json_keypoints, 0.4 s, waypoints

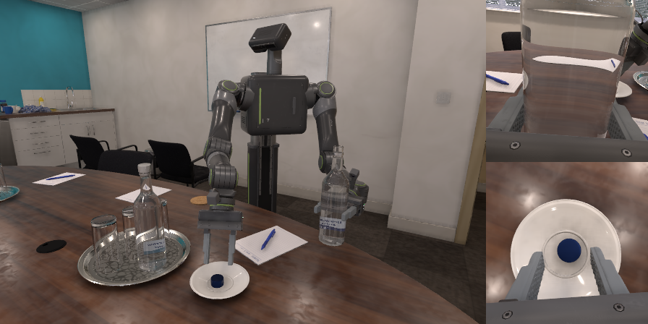R 760 -375 67, 44 -15 -89, -32 -95 0, 50. L 704 -40 136, 59 -81 -1, -81 -59 0, 72. Camera 1416 -462 481, -95 22 -24, 22 97 0
{"right": {"points": [707.8, -357.6, 173.4, 771.3, -342.0, 66.9, 749.0, -408.2, 66.8]}, "left": {"points": [632.8, 56.5, 137.9, 666.8, -67.4, 136.4, 741.1, -12.7, 136.3]}}

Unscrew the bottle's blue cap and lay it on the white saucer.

{"right": {"points": [708.0, -355.8, 174.2, 771.5, -340.2, 67.7, 749.2, -406.4, 67.6]}, "left": {"points": [632.7, 56.4, 139.6, 670.6, -64.6, 138.3, 737.0, -15.7, 138.2]}}
